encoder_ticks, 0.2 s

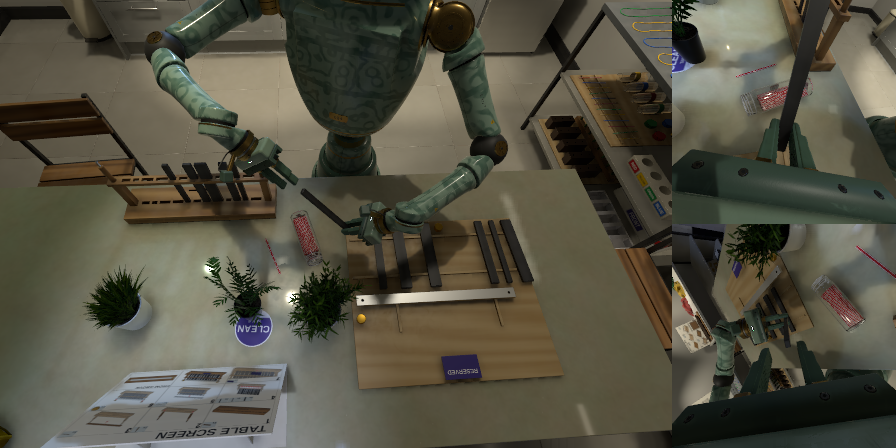R joints 81 37 -82 98 123 -66 -113, 465 -26 317, -4 68 -74, 5 -73 -68, 36. L joints 35 42 -50 90 111 -68 -47, 444 136 137, 5 -73 -68, -100 -6 0, 15. Torso joints 400. Base. Camera 899 243 1013, -46 -14 -88, -34 94 2
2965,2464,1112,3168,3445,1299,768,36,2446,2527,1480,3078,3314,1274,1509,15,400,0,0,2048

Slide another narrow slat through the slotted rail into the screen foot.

2963,2462,1112,3168,3442,1302,768,36,2447,2527,1480,3077,3314,1274,1508,0,400,0,0,2048
